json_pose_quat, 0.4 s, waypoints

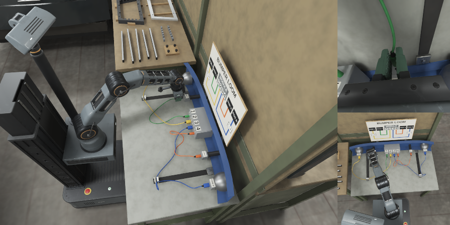R 594 187 58, 12 0 -99, -6 100 0, 12. Base. Camera 401 -647 1092, 10 57 -81, 99 -13 3
{"arm": {"position": [0.594, 0.187, 0.058], "rotation": [0.061, -0.029, 0.998, -0.001], "gripper": 0.012}, "base": [0.000, 0.000, 0.000]}

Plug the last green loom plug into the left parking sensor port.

{"arm": {"position": [0.606, 0.186, 0.058], "rotation": [0.065, -0.029, 0.997, 0.004], "gripper": 0.000}}
